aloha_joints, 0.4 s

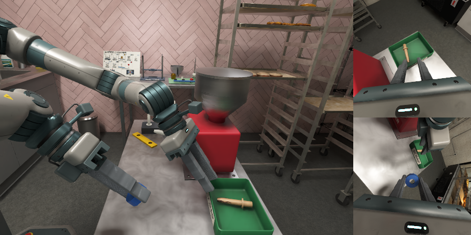R joints 98 48 -121 134 28 -74 -130, 609 -232 125, 71 0 -71, 58 -58 58, 42. L joints 66 -1 -69 69 -144 71 40, 788 -155 88, 55 -26 -79, -43 -90 0, 36. Torso joints 780. Base. Camera 662 -536 440, 7 91 -40, 100 -6 4
[1.155, -0.023, -1.200, 1.211, -2.515, 1.233, 0.699, 0.28, 1.710, 0.832, -2.113, 2.346, 0.490, -1.292, -2.277, 0.33, 0.780, 0.000, 0.000, 0.000]

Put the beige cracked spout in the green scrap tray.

[1.134, 0.204, -1.156, 1.742, -2.481, 1.515, 0.851, 0.28, 1.709, 0.832, -2.114, 2.346, 0.488, -1.291, -2.277, 0.25, 0.781, 0.000, 0.000, 0.000]
